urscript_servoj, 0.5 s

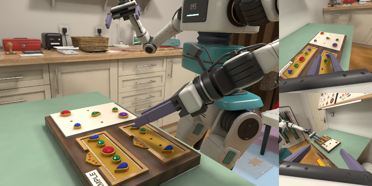R joints 31 45 4 120 -71 85 -8, 411 -151 327, 22 90 -39, 89 -35 -30, 128. L joints 53 99 -87 117 -27 14 -84, 435 345 75, 64 -51 -58, -62 -78 0, 37. Torso joints 349. Base. Camera 572 832 300, -24 -93 -29, -97 24 3
servoj([0.5415, 0.7927, 0.0707, 2.0920, -1.2429, 1.4762, -0.1406]) # right
rq_move(0) # right
servoj([0.9172, 1.7193, -1.5161, 2.0355, -0.4725, 0.2498, -1.4641]) # left
rq_move(182) # left
set_torso([0.349])
set_base([0.000, 0.000, 0.0000])

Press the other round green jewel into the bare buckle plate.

servoj([0.6530, 1.5371, -1.0774, 2.1137, -1.3929, 0.3222, -0.5034]) # left
rq_move(180) # left
